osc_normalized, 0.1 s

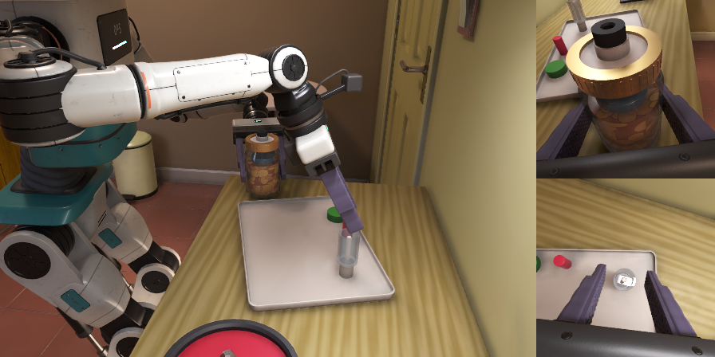R 594 -373 127, 44 -1 -90, -3 -100 0, 53. L 456 -55 49, 8 -88 -47, -100 -9 0, 83. Camera 451 -967 481, 2 90 -44, 100 -2 -1

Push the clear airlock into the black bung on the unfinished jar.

[0.004, 0.000, -0.051, 0.000, 0.000, 0.000, 0.17, 0.000, 0.000, 0.000, 0.000, 0.000, 0.000, -0.28]
